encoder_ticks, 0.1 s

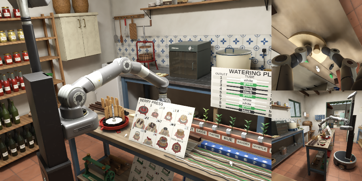R joints -13 71 -11 56 -17 70 17, 747 51 43, -9 -15 -98, 88 -48 0, 23, tips 0 -24 176, 30 125 157, 0 22 178, -30 124 157. Torso joints 837. Base. Camera -309 -1169 799, 53 79 -30, 82 -57 -8
1905,2852,1927,2688,1854,2847,2239,23,0,-24,176,30,125,157,0,22,178,-30,124,157,837,0,0,2048

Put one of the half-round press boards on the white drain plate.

1905,2852,1927,2688,1854,2847,2239,15,0,-19,176,30,125,156,0,18,178,-30,124,157,837,0,0,2048
